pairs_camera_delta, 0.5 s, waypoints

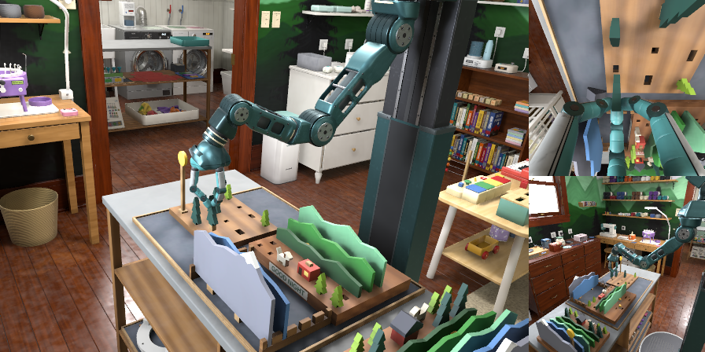R -128 68 1152, 6 97 22, 99 -8 9, 1, tips 0 -14 151, 10 6 151, -1 1 146. Base. Camera 645, 6 -92 -39

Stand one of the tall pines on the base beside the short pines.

position x=+92 y=+4 z=-76 rotation rx=+0.6 ry=+0.6 rz=-1.2 grip=+10 thumb thumb_x=+1 thumb_y=+23 thumb_z=-15 index index_x=-28 index_y=-21 index_z=-25 middle middle_x=+9 middle_y=-4 middle_z=-6 | base forward=+0 left=+0 turn_left=+0.0
